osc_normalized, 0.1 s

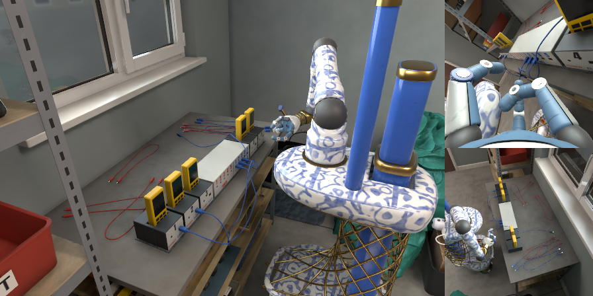R 318 -155 901, 50 85 -15, 10 -23 -97, 35, tips 0 -37 141, -18 -10 95, -16 10 146. Base. Camera -91 1056 1501, 43 -77 -47, -88 -46 -4

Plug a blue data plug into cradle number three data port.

[0.069, -0.006, 0.047, -0.059, 0.001, -0.015, 0.51, 0.000, 0.000, 0.000, 0.000, 0.000, 0.000, 0.000, 0.000, 0.000, 0.000, 0.000, 0.000]
